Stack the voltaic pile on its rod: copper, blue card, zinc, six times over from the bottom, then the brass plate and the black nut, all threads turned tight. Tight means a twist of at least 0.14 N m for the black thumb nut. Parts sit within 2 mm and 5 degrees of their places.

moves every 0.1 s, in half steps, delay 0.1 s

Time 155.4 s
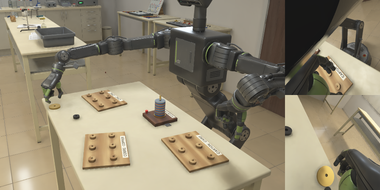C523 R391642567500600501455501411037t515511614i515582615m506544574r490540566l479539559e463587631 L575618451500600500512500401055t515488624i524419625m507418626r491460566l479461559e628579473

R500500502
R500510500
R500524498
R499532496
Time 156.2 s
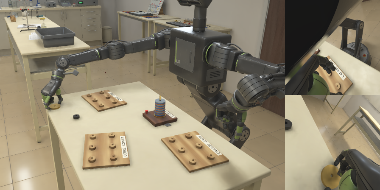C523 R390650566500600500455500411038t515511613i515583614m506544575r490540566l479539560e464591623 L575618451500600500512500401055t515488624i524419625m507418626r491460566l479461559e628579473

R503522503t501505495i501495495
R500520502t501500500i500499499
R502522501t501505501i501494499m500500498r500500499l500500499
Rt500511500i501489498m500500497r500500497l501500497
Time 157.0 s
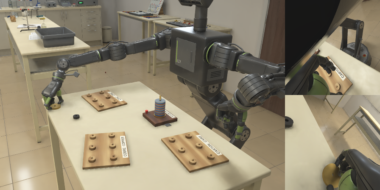C523 R391652566500600501454500411030t514515607i516577607m506544571r491540562l479539556e466592619 L576618451500600500512500401055t515488624i524419625m507418626r491460566l479461559e628579473

R500520502m500500497r500500497l500500498
R500514500t502515497m500500497r500500497l500501498
R500506500
R500502500m500500497r499501498l500501498
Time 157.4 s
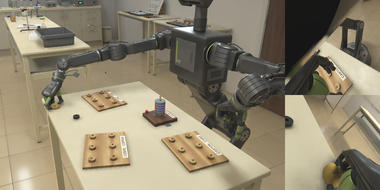C523 R391652566500600501455501411029t515516607i516577607m506544567r491540559l479540553e466592619 L576618451500600500512500401055t515488624i524419625m507418626r491460566l479461559e628579473

R500496500
R500490502m500500497l500501499
R502486501m500501498r500501499l500501499
R502482501
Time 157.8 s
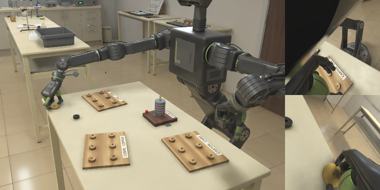C523 R390652566500600501455501411029t516516608i516577607m506544564r490541557l478541552e465592621 L575618451500600501512501401055t515488624i524419625m507418626r491460566l479461559e628579473

R503482503
R501482506r500501499l500501499
R501482504
R502478501
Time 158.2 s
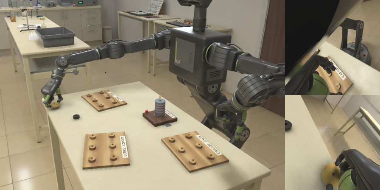C523 R390649566500600501455501411030t516516608i516577607m506545563r490542556l478542551e464591624 L575618451500600500512500401055t515488624i524419625m507418626r491460566l479461559e629579473

R502476501
R503482503
hold
hold
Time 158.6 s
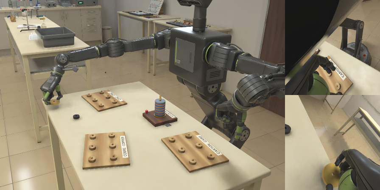C523 R390645566500600501455501411030t516516608i516577607m506545563r490542556l478542551e464589625 L575618451500600500512500401055t515488624i524419625m507418626r491460566l479461559e628579473

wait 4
Rt500515495r500501500
R503496503
hold
R503496503
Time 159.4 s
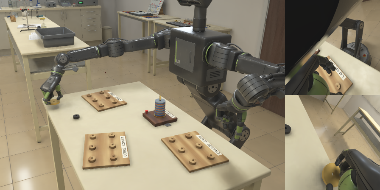C523 R390645566500600501455501411029t516517608i516578607m506545563r490543556l478542551e464589626 L575618451500600500512500401055t515488624i524419625m507418626r491460566l479461559e628579473

hold
R503488503
R505472503
R516460498
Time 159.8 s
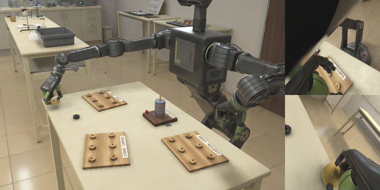C523 R391644566500600501455501411029t516517608i516578607m506545563r490543556l478542551e463589627 L575618451500600500512500401055t515488624i524419625m507418626r491460566l479461559e628579473

R535458493e491474554
R557466490500498500500e491472564
R573472488e495474563
R582476484e499478556
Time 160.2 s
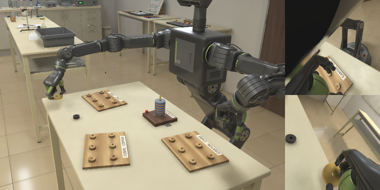C523 R398637564500600501455501411029t516517608i516578607m506545563r490543556l478542551e462584638 L575618451500600500512501401055t515488624i524419625m507418626r491460566l479461559e628580473

R584480481e500476543
R584482481500498498500
R584476481
R584478481500498500500
